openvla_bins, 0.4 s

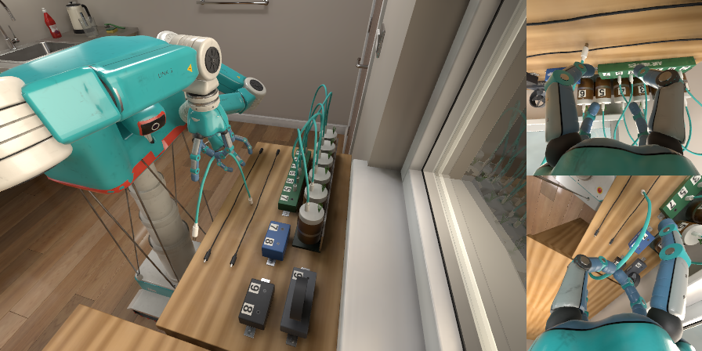R -110 -44 592, 3 74 67, 91 26 -33, 1, tips 0 -6 113, 75 0 122, 0 8 113, -75 0 122. L -79 -52 873, 63 69 36, -24 -27 93, 72, tips 0 43 123, 43 0 123, 0 -43 123, -43 0 123. Base. Camera 672, -4 -75 -66

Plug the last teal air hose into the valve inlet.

146 73 119 131 139 139 0 128 128 128 128 128 128 128 128 128 128 128 128 128 128 128 128 128 128 146 128 128 128 128 128 128 128 128 128 128 128 128 128 128 128
